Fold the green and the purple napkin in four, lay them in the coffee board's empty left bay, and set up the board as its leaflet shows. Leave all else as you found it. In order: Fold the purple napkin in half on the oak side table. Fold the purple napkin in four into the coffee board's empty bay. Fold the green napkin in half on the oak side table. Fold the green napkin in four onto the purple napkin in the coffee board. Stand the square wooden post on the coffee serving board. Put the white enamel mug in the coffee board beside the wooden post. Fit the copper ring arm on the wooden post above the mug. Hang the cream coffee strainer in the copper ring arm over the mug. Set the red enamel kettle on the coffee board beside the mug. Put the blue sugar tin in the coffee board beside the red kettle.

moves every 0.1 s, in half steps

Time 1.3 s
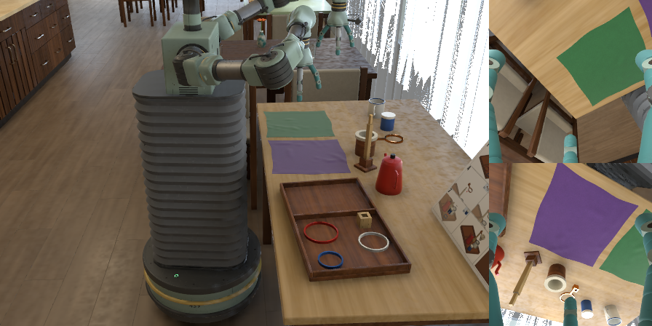C528 R544647662500600500507500600142t500418647i571541647m429541647e517609600 L594640769500600500492500400142t500582647i571459647m429459647e534592806

R498498500 L496498499
R498504500 L496504499
R498516500e502520502 L496516499e505522493
R496534499e502538502 L498534502e505538493
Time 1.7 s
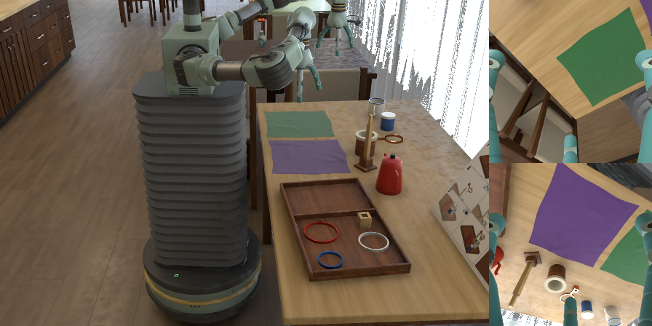C528 R544649662500600500507500600142t500418647i571541647m429541647e517610600 L594642769500600500492500400142t500582647i571459647m429459647e534592806

R496544501e502550502 L498544502e505550493
R498540502e502546502 L498540500e503548490
R498526502 L498524500
L496510499
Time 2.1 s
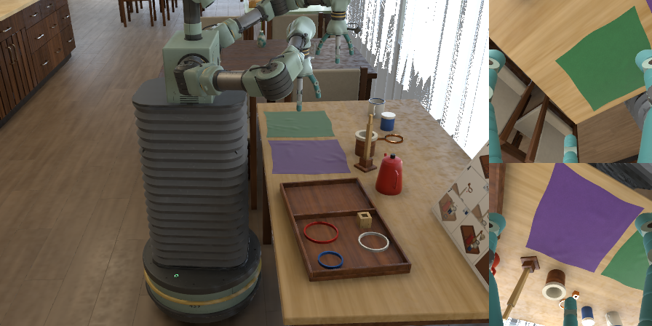C528 R544656662500600500507500600142t500418647i571541647m429541647e517618601 L594649769500600500492500400142t500582647i571459647m429459647e534600806

hold
hold
hold
hold
B500499500
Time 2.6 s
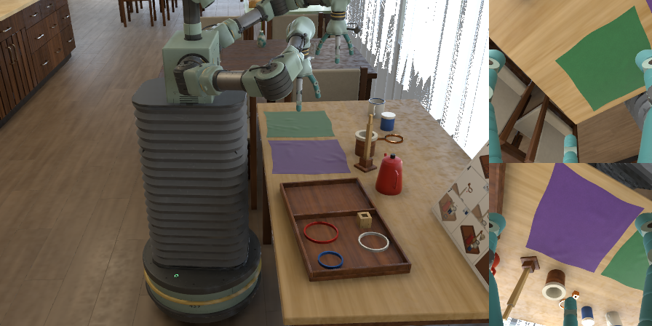C528 R544656662500600500507500600142t500418647i571541647m429541647e517618600 L594648769500600500492500400142t500582647i571459647m429459647e534600806

B501494501
B503485502
B506474504
B509463506
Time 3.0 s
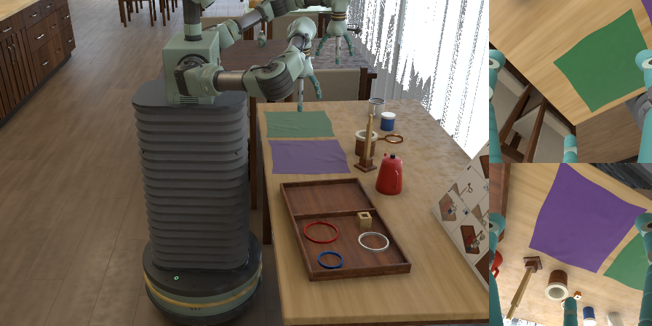C528 R545656658500600499506501600142t500418647i571541647m429541647e519618595 L594649766500600499493499400142t500582647i571459647m429459647e535600800

B511454507
B512447508
B513441509
B514437510
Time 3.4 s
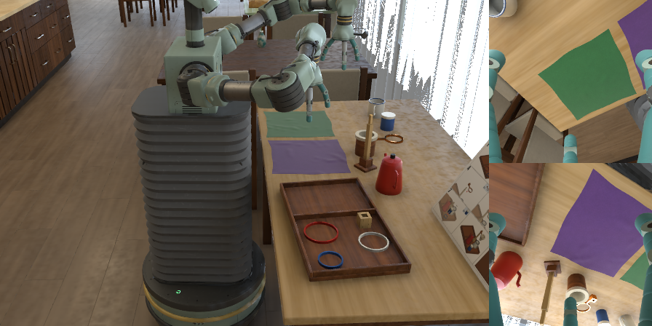C528 R550656637500600500504500600142t500418647i571541647m429541647e525618575 L597649745500600500495500400142t500582647i571459647m429459647e536600780

B515435510
B515434510
B515435510
B514438510
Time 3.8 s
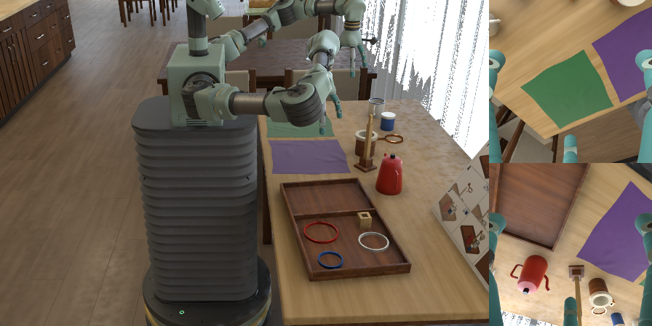C528 R556656612500600500501500600142t500418647i571541647m429541647e534618549 L600649722500600500498500400142t500582647i571459647m429459647e538600755

B513442509
B512448508
B510456507
B508465505
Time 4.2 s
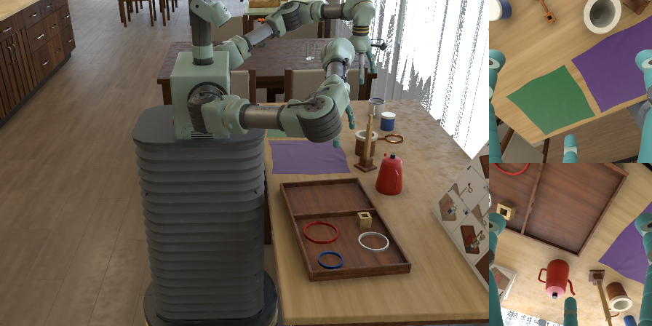C528 R562656591500600500498500600142t500418647i571541647m429541647e541618529 L603648702500600500501500400142t500582647i571459647m429459647e541600735

B506475504
B503486502
R497496506
hold
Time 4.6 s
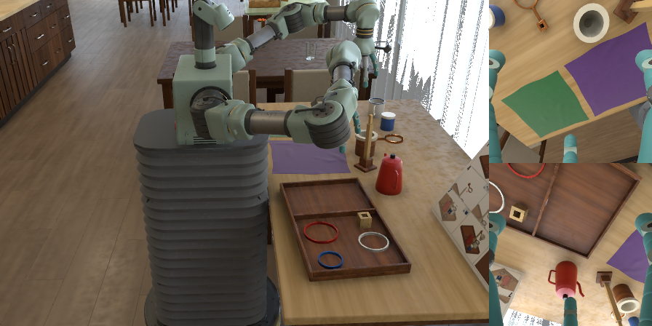C528 R565656585500600500498500600142t500418647i571541647m429541647e544618522 L605649696500600500501500400142t500582647i571459647m429459647e541601728

hold
hold
hold
hold
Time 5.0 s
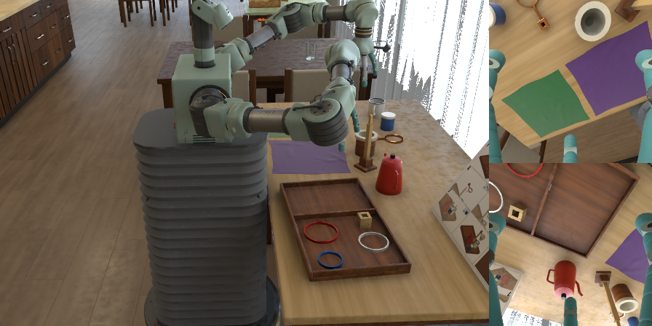C528 R564656586500600500498500600142t500418647i571541647m429541647e543618522 L604649698500600500501500400142t500582647i571459647m429459647e542600728

hold
hold
hold
R493524537504478501500t500507500i494497500m506497500 L469528504496496499500t500493500i494503500m506503500
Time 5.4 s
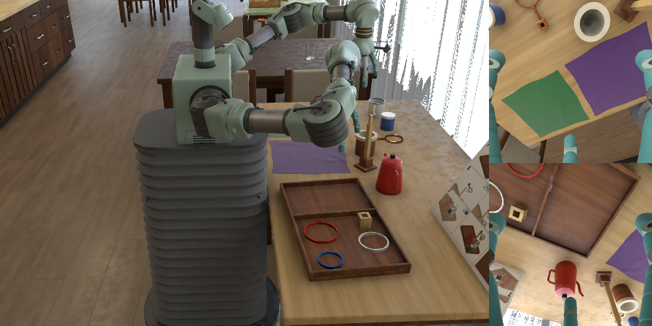C528 R564656586500600500498500600142t500418647i571541647m429541647e543618522 L604649697500600500501500400142t500582647i571459647m429459647e542600728

R488550573508458501500t500512500i490494500m510494500 L445558503492492497500t500488500i489506500m511506500
R482570601510442501500t500511500i490494500m510494500 L425582506490488497500t500488500i490506500m510506500
R481572608510438501500t500509499i491495499m509495499 L420586509488486496500t500491500i491506500m509506500
R481572608510438499500t500506500i491495500m509495500 L418586509488486498500t500494500i491506500m509506500
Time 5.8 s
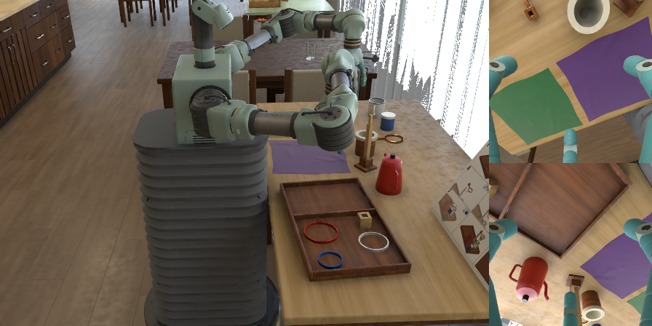C528 R562666600498600504469495595122t500431647i559534647m441534647e550625531 L594661698502600496507495400122t500569647i560466647m440466647e536609741

R482574607512438498500t500505500i490495500m510495500 L419584505488486498500t500495500i490506500m510506500
R482574605512438498500t500506500i490494500m510494500 L419584503488488498500t500495500i490505500m510505500
R482574605514438498500t500507500i490494500m510494500 L419584503488488498500t500494500i490505500m510505500
R482572605513438496500t500508500i490494500m510494500 L419584503488488500500t500493500i490505500m510505500
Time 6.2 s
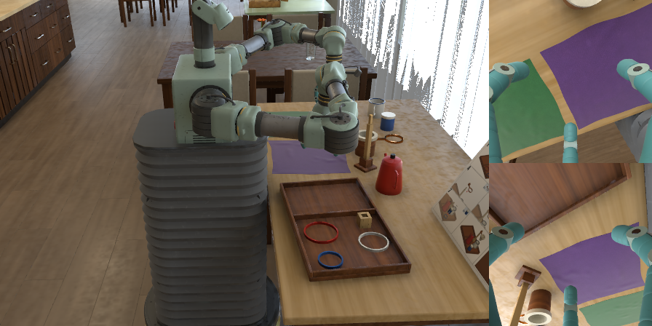C528 R559680619496599510436490576099t500438647i548528647m452528647e557635545 L580676698504599489515488402100t500562647i548472647m452472647e527621754

R482572605515438494500t500508500i490494500m510494500 L419586505488486500500t500492500i490506500m510506500
R482572605515438494500t500508500i490494500m510494500 L419584505488486500500t500491500i490506500m510506500
R482574603515440492500t500508500i496497500m504497500 L419586505488488498500t500491500i496503500m504503500
R482574603515440492500t500508500i496497500m504497500 L419584503488488500500t500491500i496503500m504503500
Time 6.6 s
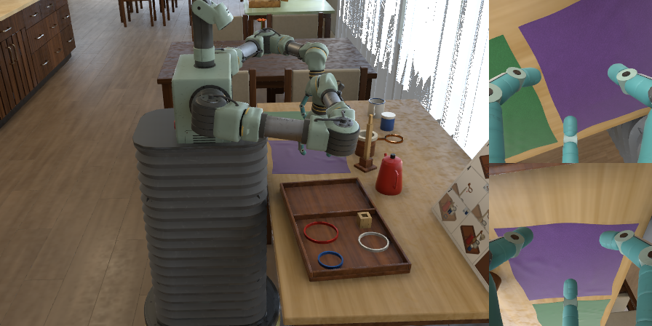C528 R556693638494598517412487546077t500448647i537522647m463522647e560644559 L566691699506598482523481404077t500552647i538478647m462478647e516632762

R483570597513442492500t500510500i497498500m503498500 L425580502490488501500t500491500i497502500m503502500
R489546567511460493500t500502500i495497499m505497499 L447554501492492501500t500498499i495503499m505503499
R493522533t500510498i484491496m517491496 L472526498496496499500t500490498i484509496m516509496
Rt500502500i499500500m501500500 Lt500498500i498501500m502501500
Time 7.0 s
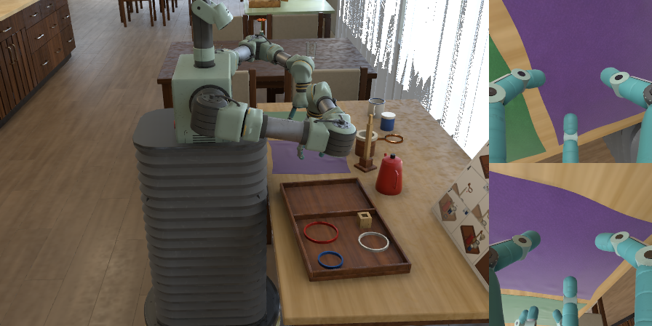C528 R554702652493597521403488520062t500456647i532518646m468518646e561651569 L557703700507597477528476407063t500544646i532482646m468482646e508638767

Rt500511498i491495498m509495498 Lt500489499i491505498m509505498
R497498496500500500500t500501501i507505502m492504502 L498496498t500499501i507496502m493496502
hold
Ri507504501m493504501
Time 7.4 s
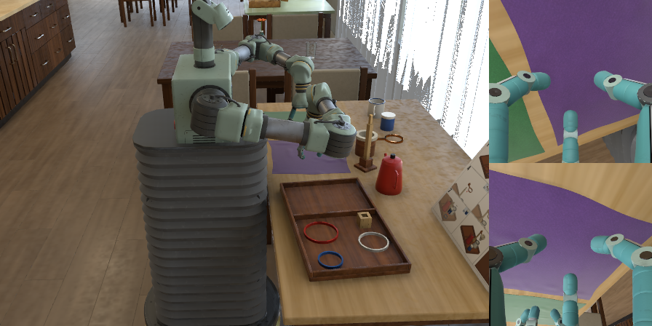C528 R553703652493597521403488520058t500462646i531518646m469518646e561651569 L556703699507597477528476407057t500538646i531482646m469482646e508638767

L498496500
L498494498
R498496498
hold
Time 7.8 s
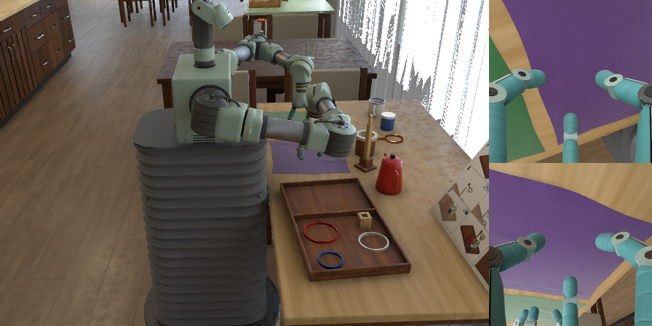C528 R553703652493597521403488520063t500461647i534520646m466520646e561651569 L556702700507597477528476407063t500539647i534481647m466481647e508638767

hold
hold
R498518498 L501518494
R500540498500502498500 L503540490
R501558496500504498500 L506556489
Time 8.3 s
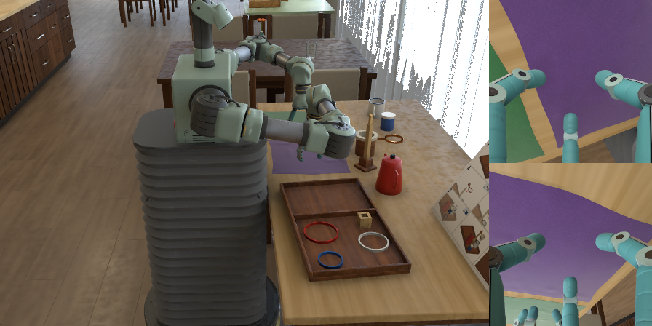C528 R553706652493597521403488520063t500461647i534520646m466520646e560653569 L557705699507597477528476407063t500539647i534481647m466481647e508639766

R503558496500504498500 L508558489
R501548496 L505548493
R498532498 L501534494
R498516498 L499516496500502498500
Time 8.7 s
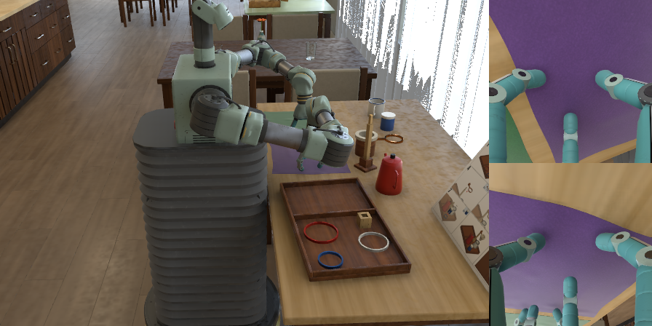C528 R554715652494597521403489522063t500461647i534520646m466520646e559658569 L558714698506597477528476407063t500539647i534481647m466481647e511643765

R498506498
Rt500499500 Li501499500
Lm499499500
hold
Rt500503500i497498501m503498500 L498502500500498500500t500496500i496502500m503502500
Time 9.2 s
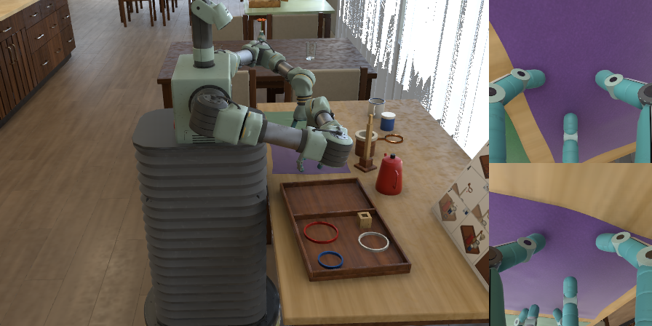C528 R554715652494598521403490522063t500461646i534520646m466520646e559659569 L558715698507597477527476407063t500539647i534480646m466481646e511643765

R497504496500494500500t500504500m504498500 L498502502500494500500t500495500m504502500
R497504494500488500500 L497502504500488500500t500495500
R499504492500486500500t500504500i497497500m504498500 L499502506500486500500t500495500i496502500m504502500
R499504494500486500500t500504500i497496500m504498500 L499502506500484500500t500495500i496501500m504501500
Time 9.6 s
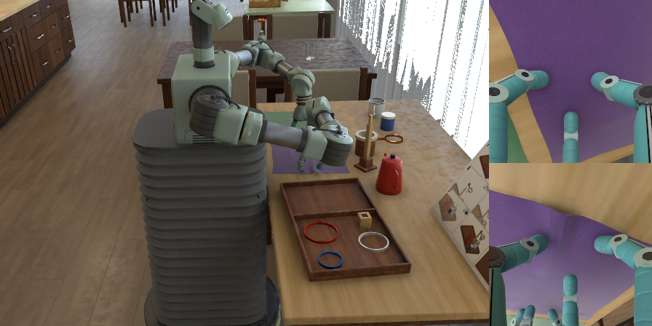C528 R554715651493598520402490517056t500464646i530520646m469518646e559658569 L558715698508597478532477408054t500534647i531483646m468483646e510644765

R499504494500486500500t500504500i497496500m504498500 L499502504500484500500t500495500i496501500m504501500
R497504494502484502500t500504500i497496500m504498500 L497502504500484500500t500495500i496501501m504501501
R497504494502482502500t500504500i497496500m504498500 L497502504500484500500t500495500i496501501m504501501
R497504494502480502500i497497500m504498500 L497502504500482500500t500495500i496501501m504501501
